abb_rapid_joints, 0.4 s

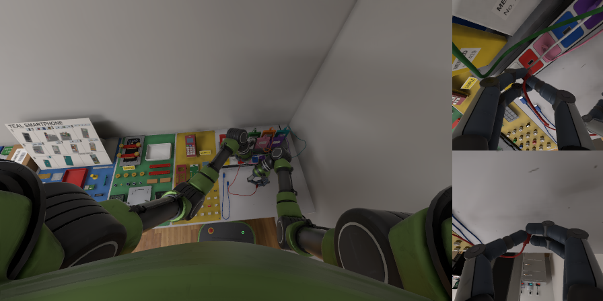R joints 3 1 81 44 -105 90, 376 -157 42, -33 7 -94, 10 -99 -11, 1, tips 0 -9 129, 12 6 129, -12 11 131. L joints -30 17 74 29 -91 78, 507 -59 95, 21 9 -97, -63 -75 -21, 0, tips 0 6 143, 12 -8 146, -12 3 141. Torso joints 816. Base. Head 3 62. Camera 99 2 953, 47 2 -88, 5 -100 0
T_ROB_R: MoveAbsJ [3.1,0.6,81.0,43.8,-104.6,89.8], vmax, fine, tool0;
T_ROB_R: g_MoveTo 0.6;
T_ROB_R: Set_thumb [0.0,-9.4,129.3];
T_ROB_R: Set_index [11.5,6.0,129.1];
T_ROB_R: Set_middle [-11.5,10.7,131.0];
T_ROB_L: MoveAbsJ [-30.3,17.0,74.0,28.5,-90.8,78.2], vmax, fine, tool0;
T_ROB_L: g_MoveTo 0.0;
T_ROB_L: Set_thumb [0.0,5.6,143.5];
T_ROB_L: Set_index [11.5,-8.3,146.2];
T_ROB_L: Set_middle [-11.5,3.2,141.4];
Set_torso [815.9];
Set_base [0.0,0.0,0.0];
Set_head [2.8,61.9];

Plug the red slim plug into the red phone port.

T_ROB_R: MoveAbsJ [3.1,0.6,81.0,43.9,-104.5,89.8], vmax, fine, tool0;
T_ROB_R: g_MoveTo 0.0;
T_ROB_R: Set_thumb [0.0,-7.3,127.8];
T_ROB_R: Set_index [11.5,6.5,129.5];
T_ROB_R: Set_middle [-11.5,6.2,128.7];
T_ROB_L: MoveAbsJ [-29.7,18.0,72.2,28.5,-90.4,77.3], vmax, fine, tool0;
T_ROB_L: Set_thumb [0.0,-26.4,119.5];
T_ROB_L: Set_index [11.5,22.7,128.3];
T_ROB_L: Set_middle [-11.5,19.3,130.3];
Set_base [0.0,-0.1,0.0];
Set_head [2.7,61.8];
